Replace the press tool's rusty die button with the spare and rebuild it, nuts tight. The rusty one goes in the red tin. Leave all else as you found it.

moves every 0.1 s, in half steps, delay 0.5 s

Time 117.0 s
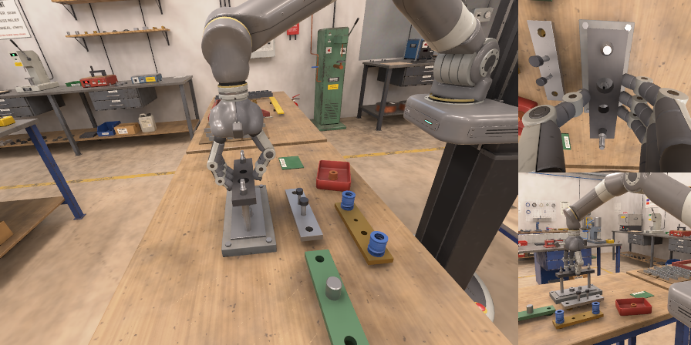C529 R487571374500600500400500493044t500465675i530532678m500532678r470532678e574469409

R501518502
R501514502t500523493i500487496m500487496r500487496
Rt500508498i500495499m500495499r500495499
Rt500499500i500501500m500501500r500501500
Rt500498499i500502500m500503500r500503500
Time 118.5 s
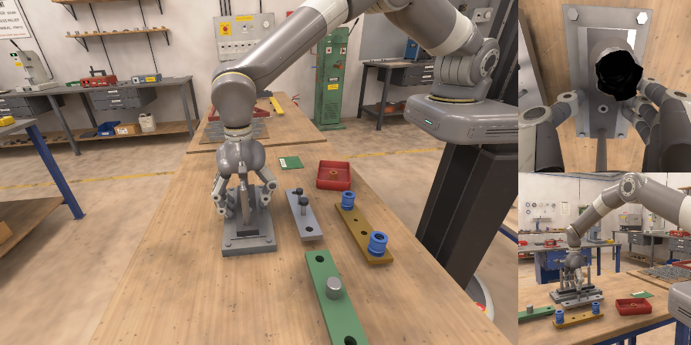C529 R487588374500600500400500493063t500455676i530545678m500542678r470544678e570476407

R500466500
R502438499
R504416498
R510404498
R520404495
R537410489
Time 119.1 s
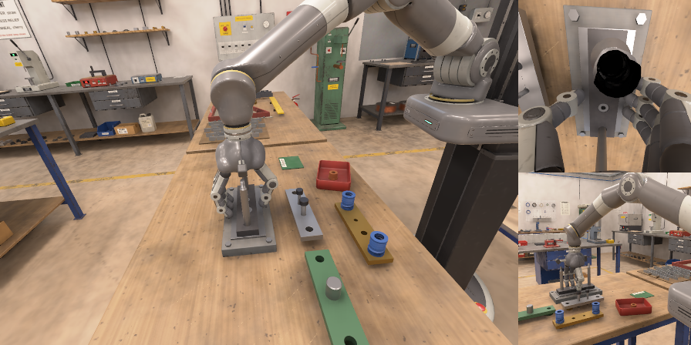C529 R487585374500600500400500493063t500456676i530543678m500542678r470543678e571474408

R557420484
R576440477
R587464474
R594488473
R597504472
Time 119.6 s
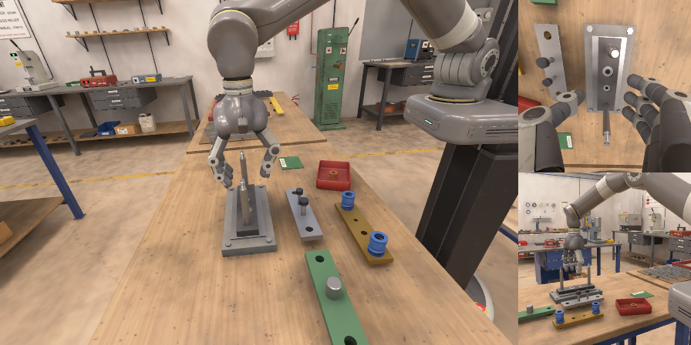C529 R492560372499600500400499493063t500456676i530543678m500542678r470543678e580461409

R597518472
R595526472
R592532474
R589538473
R587546474
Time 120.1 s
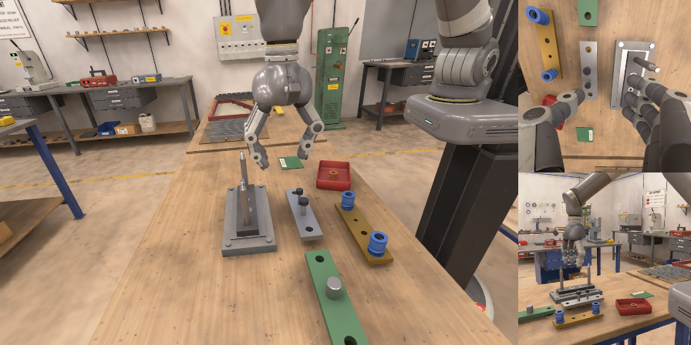C529 R517551366499600500400499493063t500456676i530543678m500542678r470543678e597445411

R581552475
R566564480
R549570486
R526558494
R509536500
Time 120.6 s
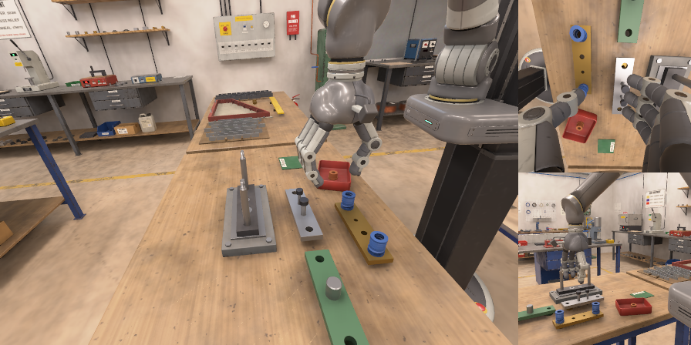C529 R542561359500600500400500493063t500456676i530543678m500542678r470543678e608439410

R503516501
hold
R500500500
hold
R500502500
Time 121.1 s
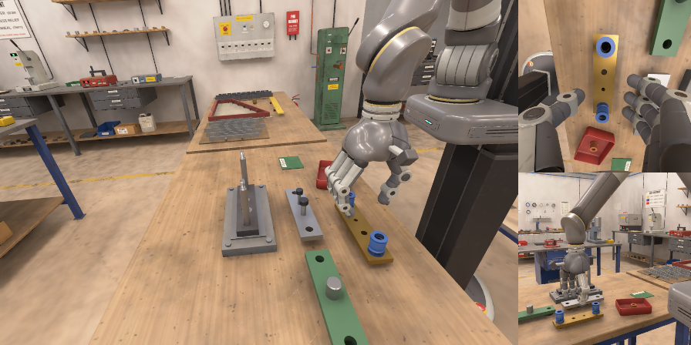C529 R554577356500600500400500493063t500456676i530543678m500542678r470543678e608441405

R500510500e502504490
R500522500
R500542500
R501558502
R500556500
R500546500
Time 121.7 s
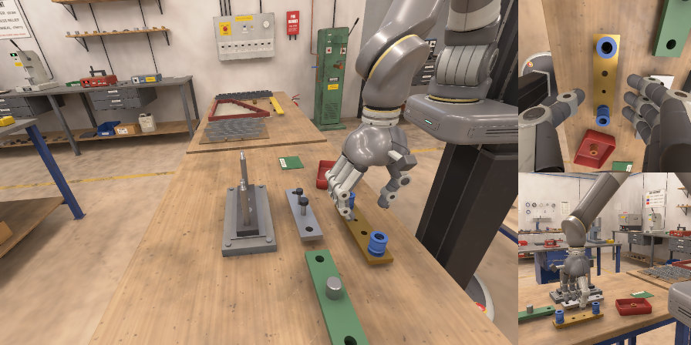C529 R554579356500600500400500494063t500456676i530543678m500542678r470543678e608442404

R500532500
R501520502
hold
R500502500
hold
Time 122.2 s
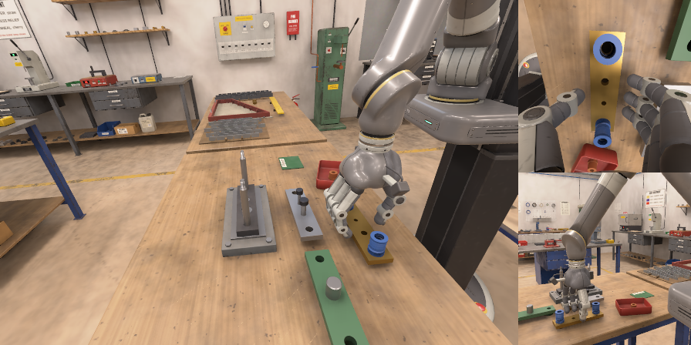C529 R554592356500600500400500493063t500456676i530543678m500542678r470543678e602448398

Rt500508500i500491500m500491500r500491500
Rt500512500i500488500m500488500r500488500
Rt500512500i500487500m500488500r500488500
Rt500511500i500489500m500494500r500489500
Rt500507498i500497499m500496499r500497499
Rt500519494i500492497m500490497r500492497
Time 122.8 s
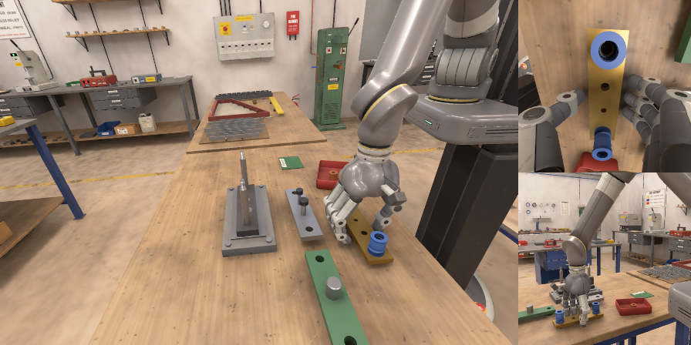C529 R554595356500600500400500493063t500456676i530543678m500542678r470543678e601449397

Rt500530488i500486495m500484495r500486495
Rt500530488i500484495r500484495
Rt500532488i500482495m500481495r500482495
hold
hold
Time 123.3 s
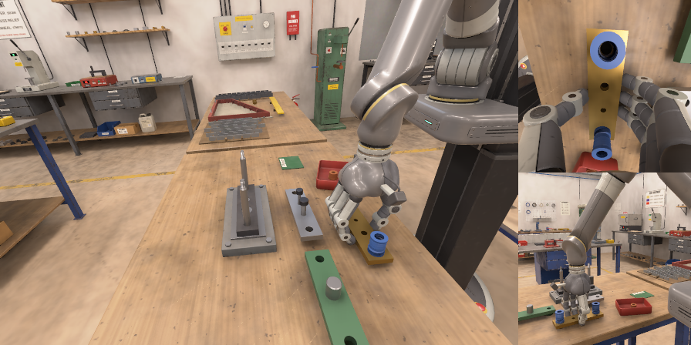C529 R554595356500600500400500493045t500464676i530533679m500533678r470533678e601449397

hold
hold
R498496501
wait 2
R500488500
R498476501
R492456502
R483438506
R466422512
R446420517
R433428518
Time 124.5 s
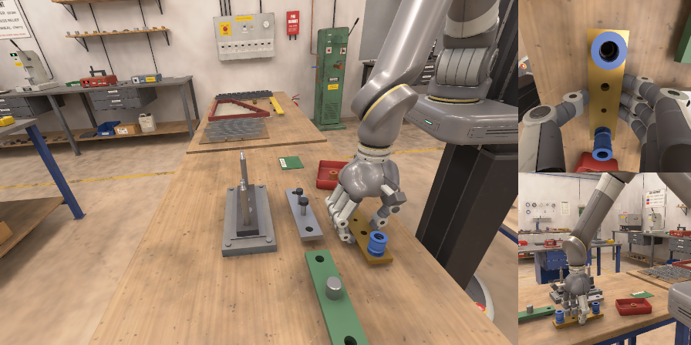C529 R554595356500600500400500493044t500466675i530532678m500533678r470533678e601448398

R430436520
R428438521
R426442522
R424444523
R423446523
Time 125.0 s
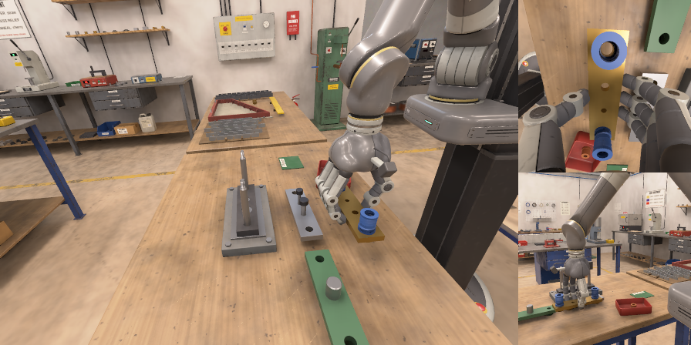C529 R544578358500600500400500493044t500466675i530532678m500532678r470533678e603444405

R423446523
R423448525
R423448523
R423450523
R423456523
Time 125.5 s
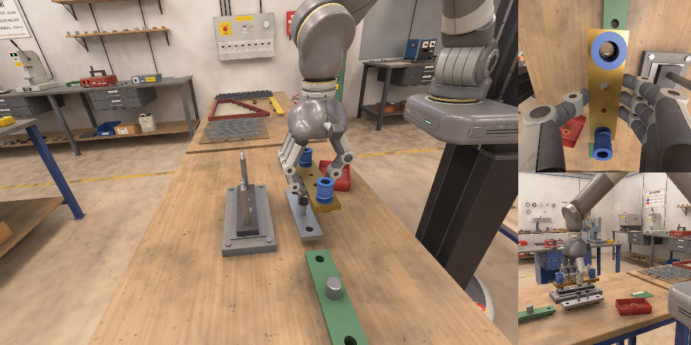C529 R523563364500600500400500493044t500466675i530532678m500533678r470533678e596446408

R426464522
R438476518
R453488513
R473500508
R489506505
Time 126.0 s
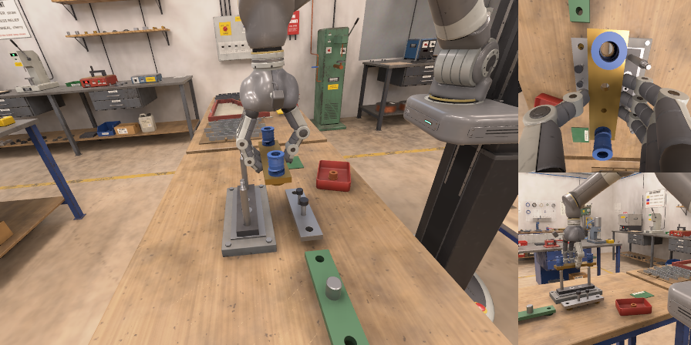C529 R501551370501600500400501493044t500466675i530532678m500533678r470533678e586455410

R498500501
hold
hold
hold
hold
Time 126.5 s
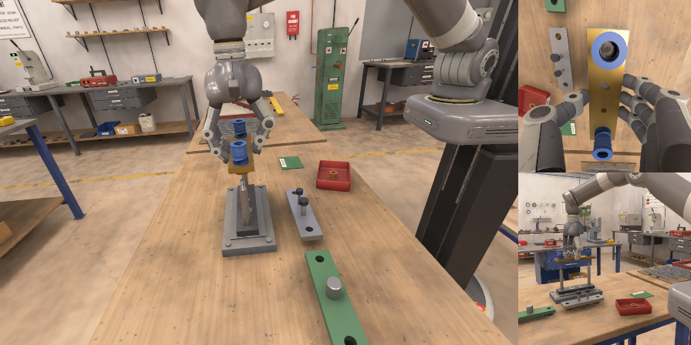C529 R487550373501600500400501493044t500466675i530532678m500533678r470533678e578464410

hold
R504492503
hold
hold
R503490501
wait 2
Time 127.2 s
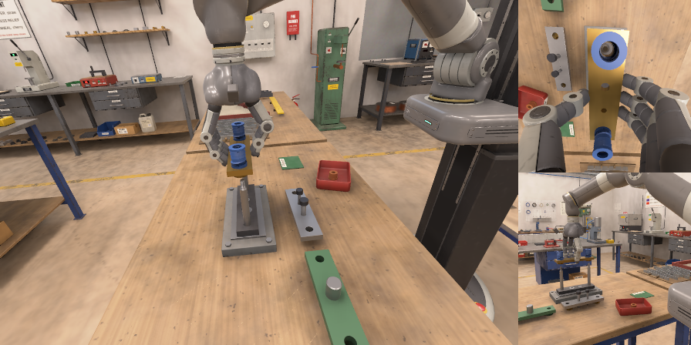C529 R487551373500600500400500493044t500466675i530532678m500533678r470533678e578463410

R503498501
R503508501
R503524501
R501538502
R501550502
R501552502
R503554501
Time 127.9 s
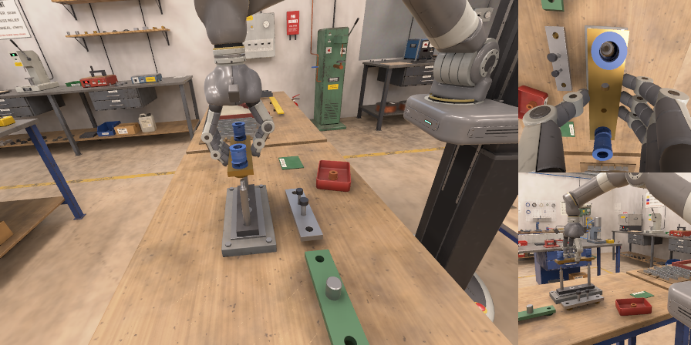C529 R488552374500600500400500493044t500466675i530532678m500533678r470533678e578463410

R503554501
R502550499
R503546501
R503536501
R501526502
